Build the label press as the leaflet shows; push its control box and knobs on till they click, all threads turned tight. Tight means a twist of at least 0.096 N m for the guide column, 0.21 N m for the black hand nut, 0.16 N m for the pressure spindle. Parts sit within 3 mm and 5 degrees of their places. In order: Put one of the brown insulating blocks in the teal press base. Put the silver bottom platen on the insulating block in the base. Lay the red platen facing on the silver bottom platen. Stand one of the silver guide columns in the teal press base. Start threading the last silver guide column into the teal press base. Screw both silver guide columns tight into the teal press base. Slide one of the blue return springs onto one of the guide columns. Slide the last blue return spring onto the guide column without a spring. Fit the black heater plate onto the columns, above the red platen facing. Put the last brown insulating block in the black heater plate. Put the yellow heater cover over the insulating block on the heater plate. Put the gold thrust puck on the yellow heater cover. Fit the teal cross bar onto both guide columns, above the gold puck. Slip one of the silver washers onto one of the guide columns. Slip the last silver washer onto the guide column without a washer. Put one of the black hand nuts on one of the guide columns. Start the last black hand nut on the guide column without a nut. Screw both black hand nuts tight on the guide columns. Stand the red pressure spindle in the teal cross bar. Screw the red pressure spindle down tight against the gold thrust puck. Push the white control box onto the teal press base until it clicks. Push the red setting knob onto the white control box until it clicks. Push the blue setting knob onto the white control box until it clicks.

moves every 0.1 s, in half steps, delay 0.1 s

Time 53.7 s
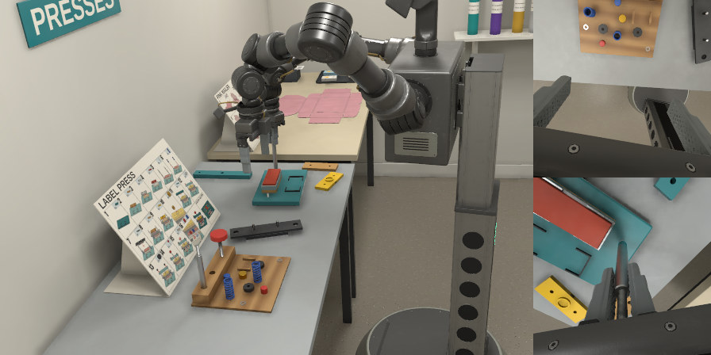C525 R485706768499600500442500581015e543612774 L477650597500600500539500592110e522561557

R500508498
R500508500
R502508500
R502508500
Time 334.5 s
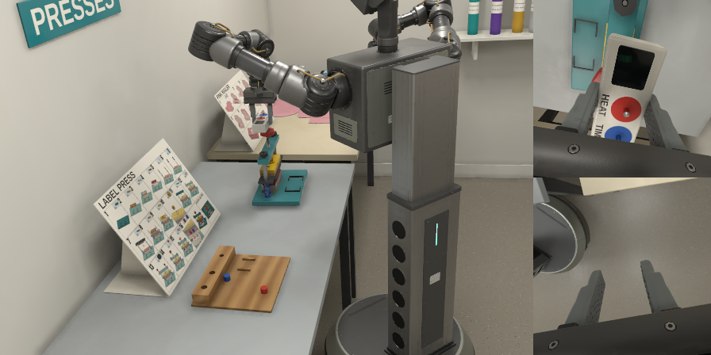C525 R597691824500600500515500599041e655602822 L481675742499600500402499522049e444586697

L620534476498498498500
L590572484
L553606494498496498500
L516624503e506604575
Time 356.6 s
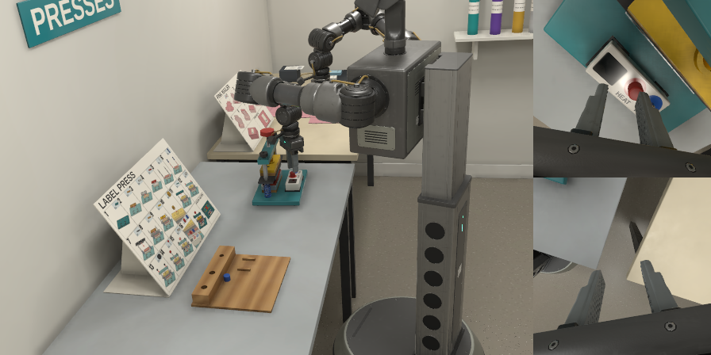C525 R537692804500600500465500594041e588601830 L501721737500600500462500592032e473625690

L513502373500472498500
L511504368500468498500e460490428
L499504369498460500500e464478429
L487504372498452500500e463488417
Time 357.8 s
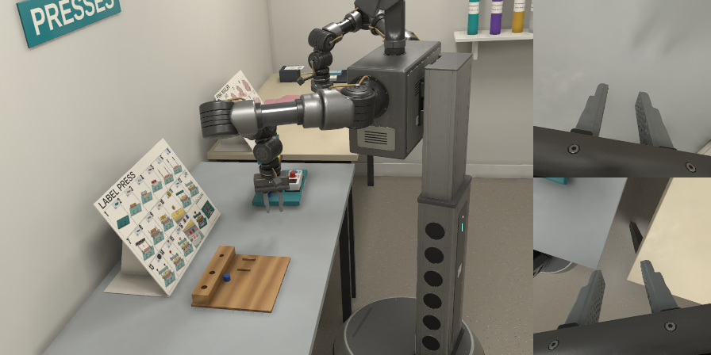C525 R537692804500600500465500594041e588602830 L481724662501600500400501492032e453625620

L437510390500428500500
L437506388500432500500
L439504386498436500500
L439502388498440500500
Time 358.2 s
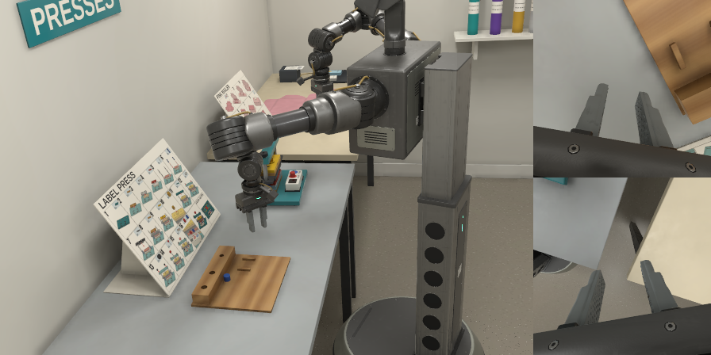C525 R537691804500600500465500594041e588602830 L468726639501600501418501443032e462627589

L439500388500440502500
L439500386500442502500
L441500389498444500500
L445502397498448500500
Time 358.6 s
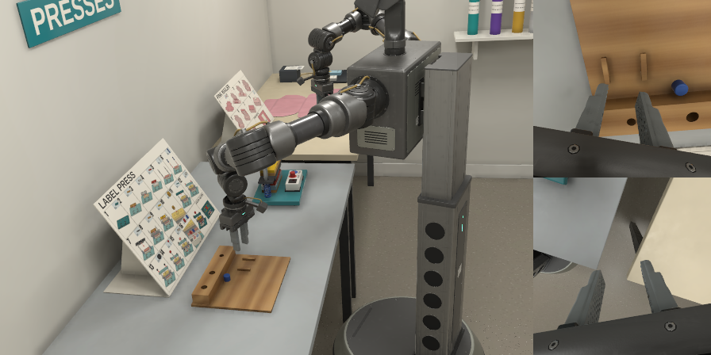C525 R537691804500600500465500594041e588602830 L455726615501600501450501414032e476629567

L457516420500458502500
L469528443500470502500
L484532471498484500500
L493530489
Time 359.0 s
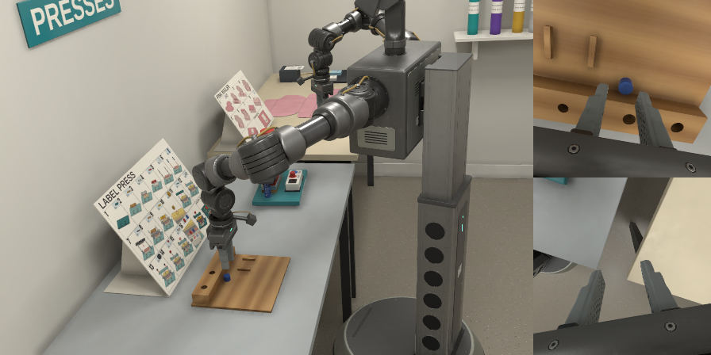C525 R537691804500600500465500594041e588602830 L447730599500600501475501403032e483630560

L498518502
L500506502500500502500
hold
hold
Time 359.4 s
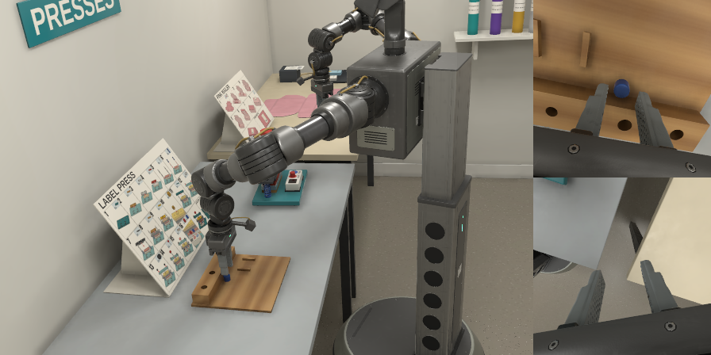C525 R537691804500600500465500594041e588602830 L447733599500600500477500403032e482631561

L500508500500500500495
L500518500
L500528500500502500500
L500532500
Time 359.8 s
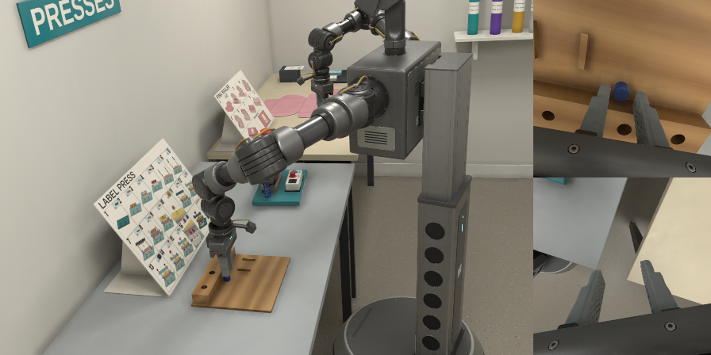C525 R537691804500600500465500594041e588602830 L447735599500600500477500403027e481632562

L500528498
L500520500
hold
hold
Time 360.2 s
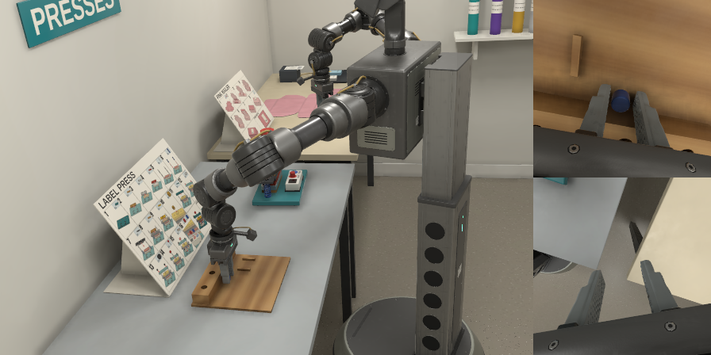C525 R537691804500600500465500594041e588602830 L447741599500600500476500403027e480633564

L500500500
hold
L500500500500500500473
hold
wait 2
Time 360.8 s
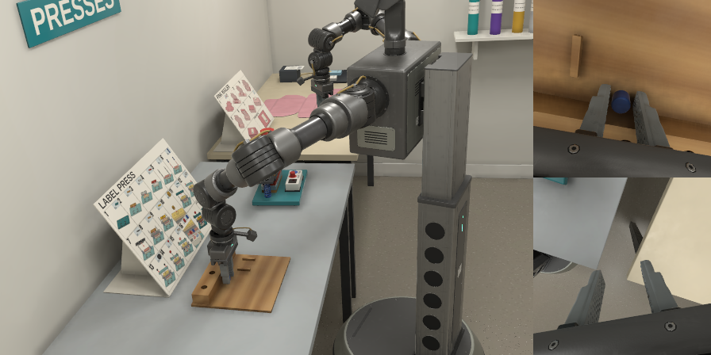C525 R537691804500600500465500594041e588602830 L447741599500600500476500403025e480633564

hold
hold
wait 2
L500486500
L502470502
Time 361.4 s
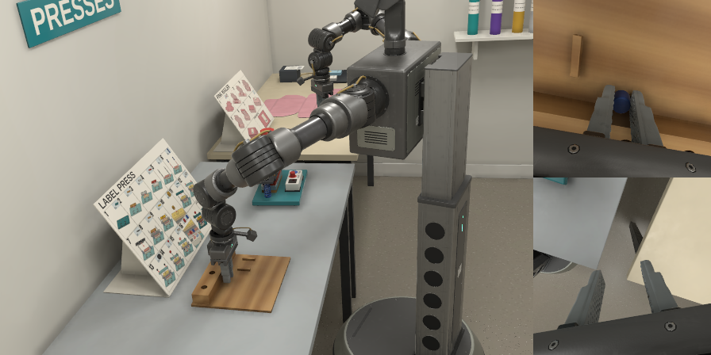C525 R537691804500600500465500594041e588602830 L447741599500600500476500403018e480633564

L511452517
L523438538500502500500
L536438569500506500500
L550446595500508498500
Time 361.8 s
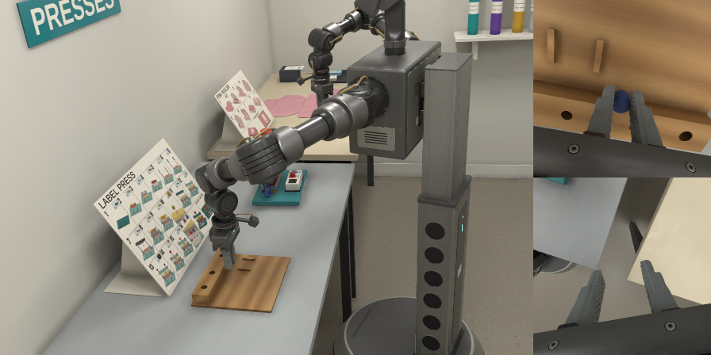C525 R537691804500600500465500594041e588602830 L449732603499600500475500403018e482631562

L555450607498508498500
L555450607500508498500
Re500502500 L559450607500508498500e444474571
L559452607500508498500e438468589
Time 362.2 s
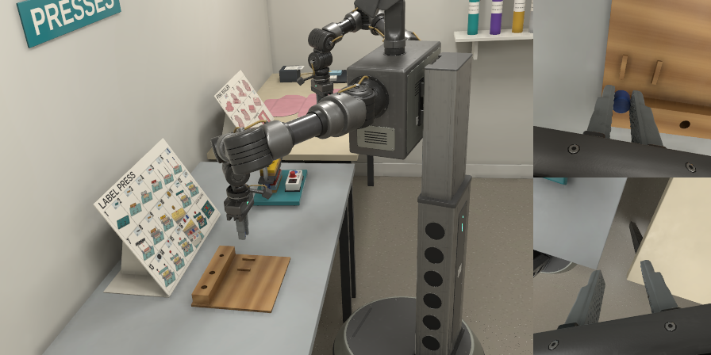C525 R537692804500600500465500594041e588602830 L461719626500600500469500405018e474629570

L557454607500508500500e436456609
L557458611500508500500e437450621
L556464615500506498500e444442638
L554472617500506498500e457446655
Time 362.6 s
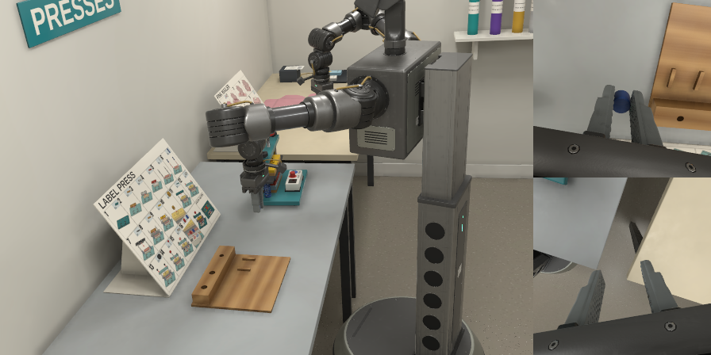C525 R537691804500600500465500594041e588602830 L473710649499600500464500407018e461620591

L552480617500506498500e471458656
L550486617500506498500
L550490621502508500500
L548496621502512500500
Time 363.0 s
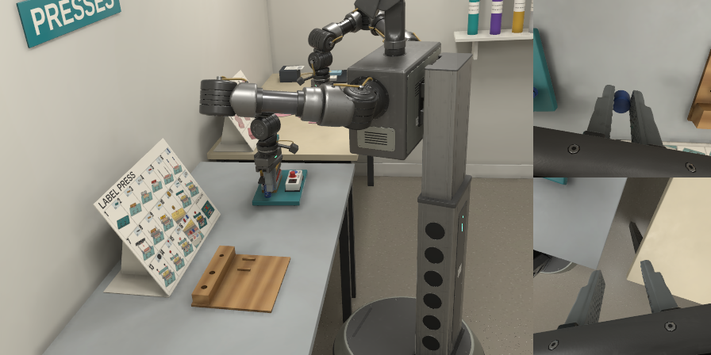C525 R537691804500600500465500594041e588602830 L483706674500600500460500408018e454611624

L546502620500524500500e518496644
L544504620500536498500e527500633
L544508622502550500500e533508625
L542512622502564500500e540512618
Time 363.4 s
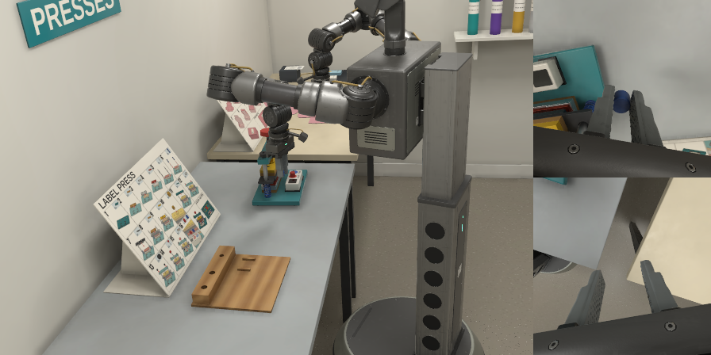C525 R537691804500600500465500594041e588602830 L493706699500600499442500419018e457610654

L538516616502572500500e547510608
L534518613502578500500
L533518609502580500500
L533520609500580500500
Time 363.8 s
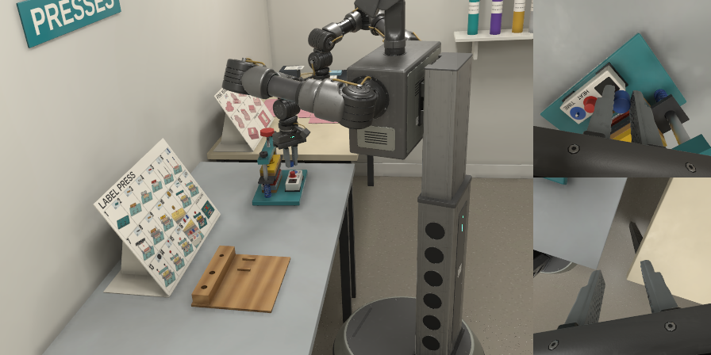C525 R537691804500600500465500594041e588602830 L501710724500600500409500459018e467613678

L529520609500578500500
L521526602502574500500
L495540576502550500500
L468554541502522500500
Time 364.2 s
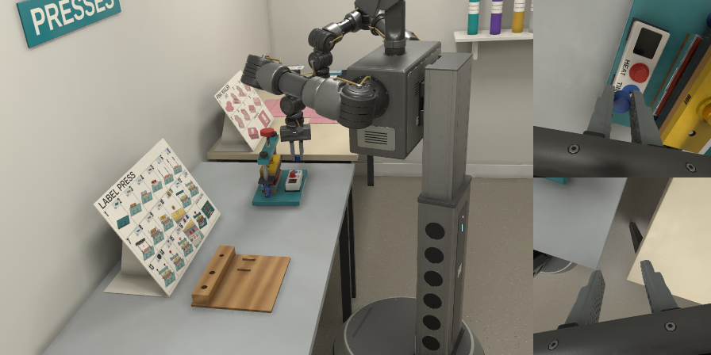C525 R537691804500600500465500594041e588602830 L507715746500600499401501512018e480616696

L467552515502506500500
L482538502
L496518500
L500506498
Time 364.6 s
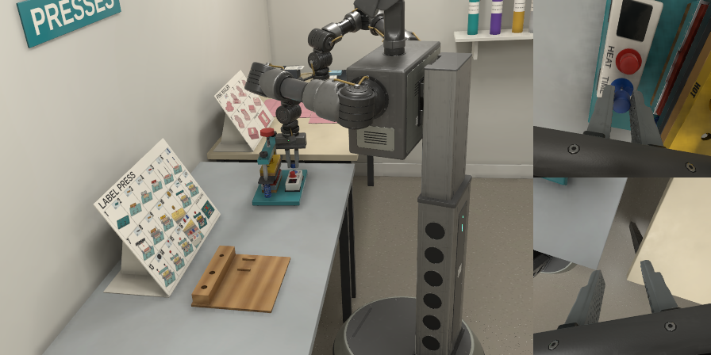C525 R536691804500600500465500594041e588602830 L502724749500600500402500517018e483623700

hold
hold
hold
hold
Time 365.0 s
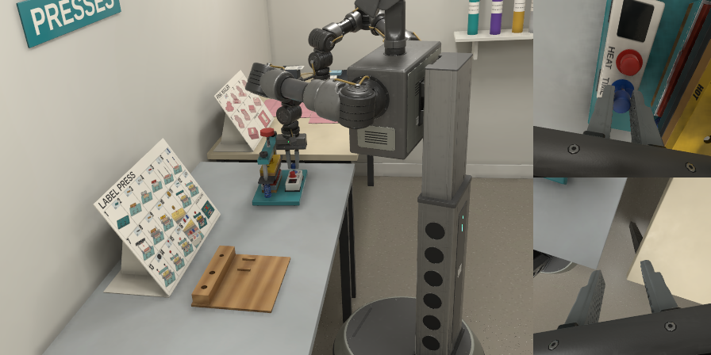C525 R537691804500600500465500594041e588602830 L502725749500600500401500517018e483623700

hold
L500498498
hold
hold
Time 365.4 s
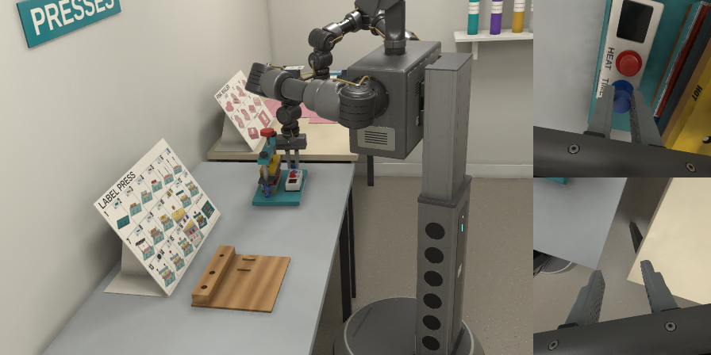C525 R537691804500600500465500594041e588602830 L502724749500600500401500517018e483623700

hold
L500502500
L500506500
L500510500
L500510500
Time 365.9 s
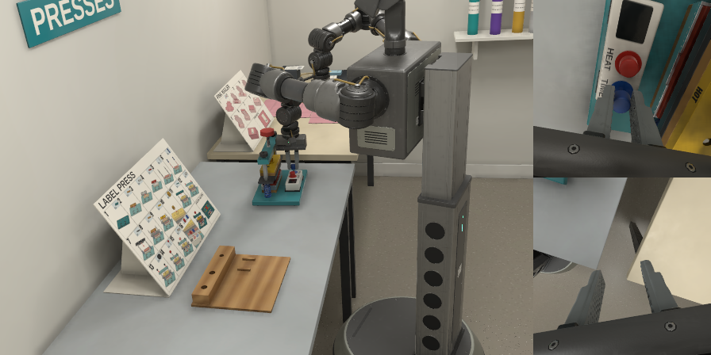C525 R537691804500600500465500594041e588602830 L502725749500600500401500517018e483624700

L500510500
L500510500
L500510500
L500512500
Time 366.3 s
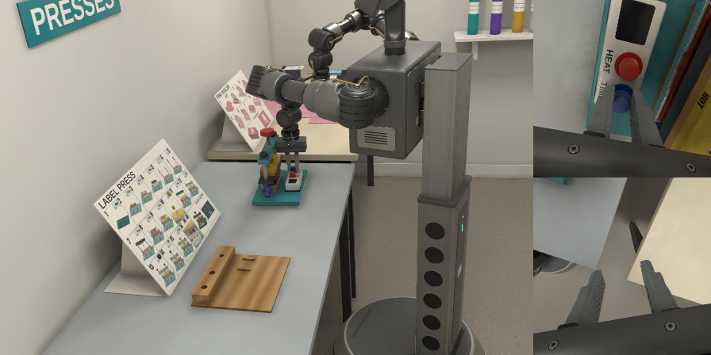C525 R537691804500600500465500594041e588602830 L502728749500600500401500517018e483625700

L500512500
L500510500
L500514498
L500518498
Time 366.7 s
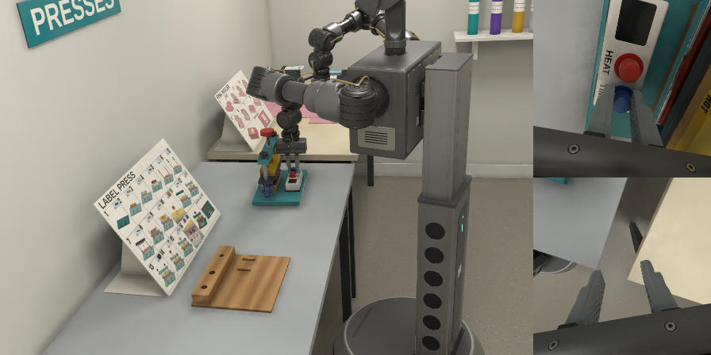C525 R537691804500600500465500594041e588602830 L502729749500600500401500517018e483626700

L500520498
hold
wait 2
L500512498
L500508498
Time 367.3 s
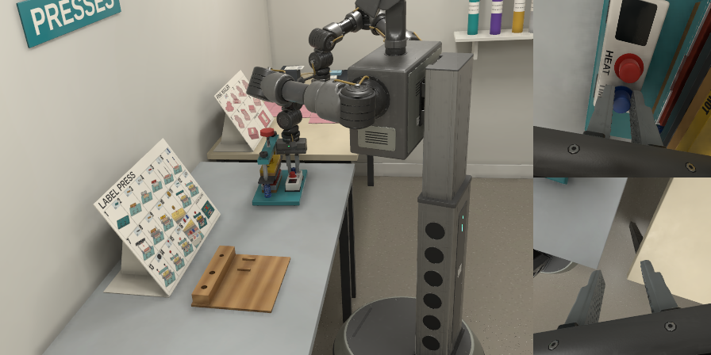C525 R537691803500600500465500594041e588602830 L502729749500600501401500517018e483627700

L500502498
L500496498
hold
hold
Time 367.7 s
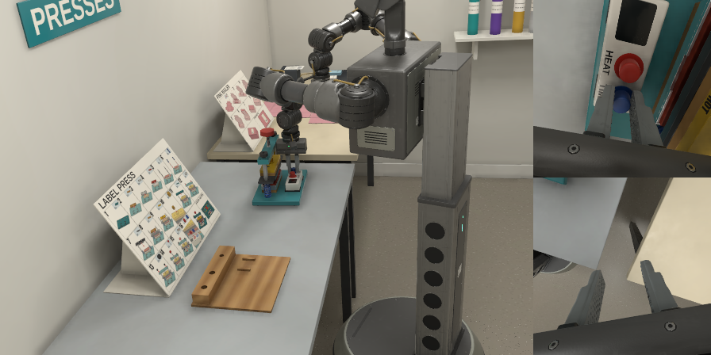C525 R537692804500600500465500594041e588602830 L502729749500600500401500517018e483626700

hold
L500498498
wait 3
L500498498500500500514
hold
hold
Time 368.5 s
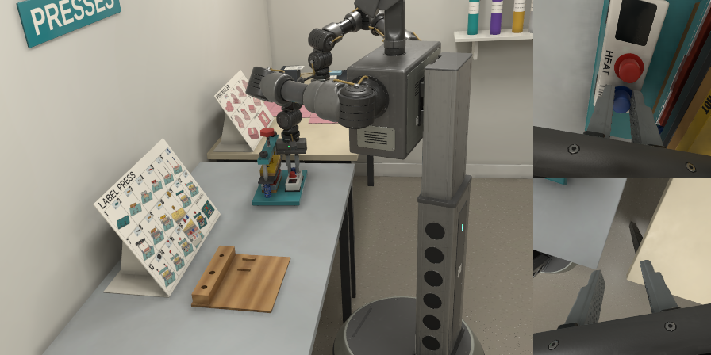C525 R537691804500600500465500594041e588602830 L502729749500600500401500517021e483626700

hold
L500496500
L500484500
L504466494
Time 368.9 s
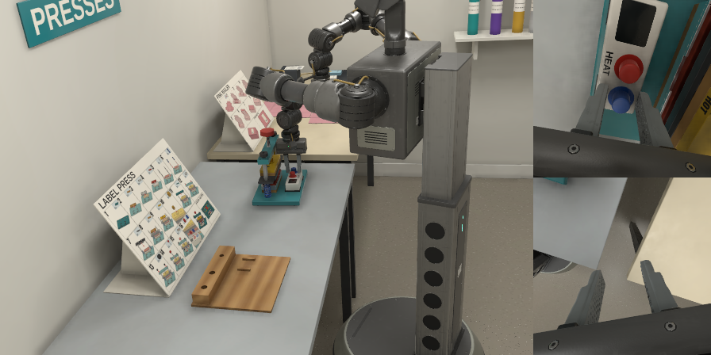C525 R537691804500600500465500594041e588602830 L502729749500600500401500517032e483626700

L514452477
L528454450
L545470420
L551484396
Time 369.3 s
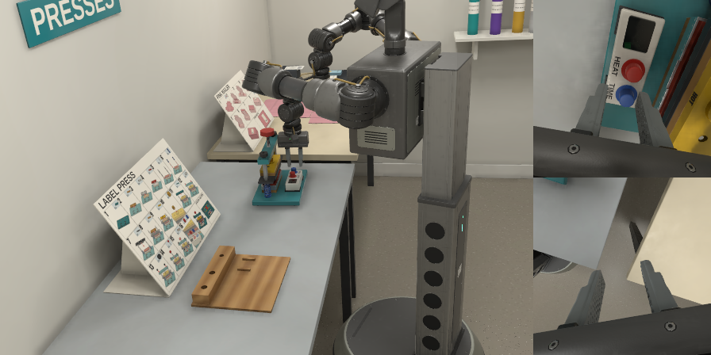C525 R537692804500600500465500594041e588602830 L505720744500600500401500517032e480620697

L542490383
L514488385
L469484395e446478423
L427484411e442474405
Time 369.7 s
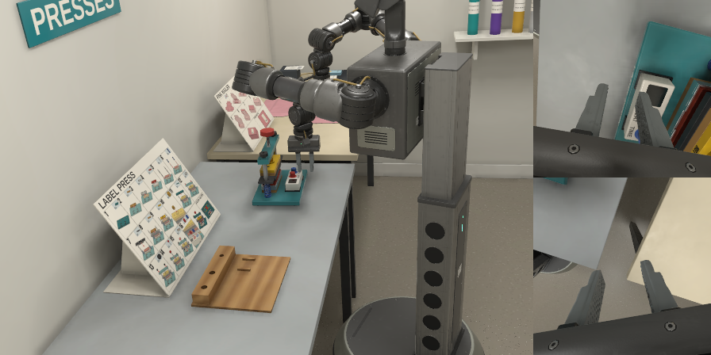C525 R537691804500600500465500594041e588602830 L512717721500600501401500517032e472617687

L400484429
L389486442
L384486450
L381492458
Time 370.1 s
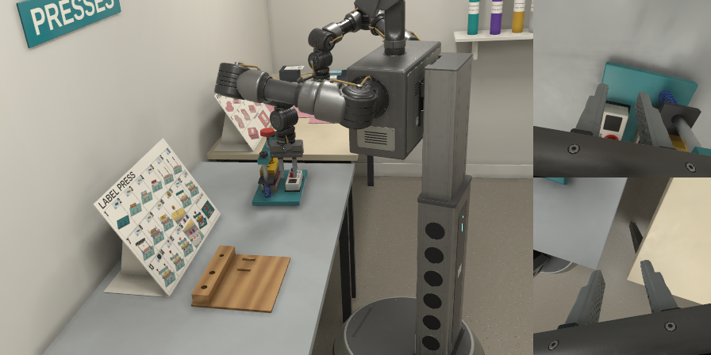C525 R537691804500600500465500594041e588602830 L497714707500600500401500517032e460612666

L379500463
L387508464e486502435
L405516460e489504443
L427518460e492508453
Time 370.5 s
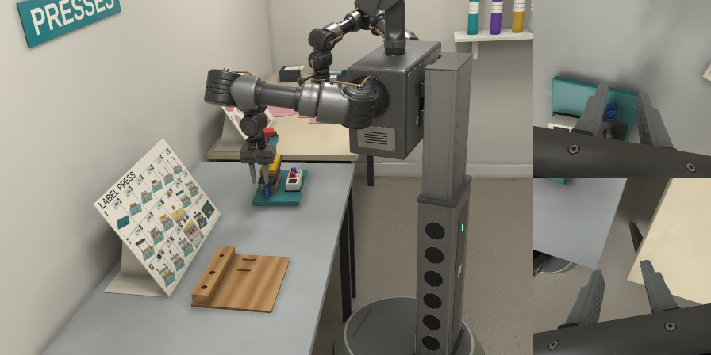C525 R537691804500600500465500594041e588602830 L472713698500600500401500517032e455612647

L453516468
L473508482
hold
hold
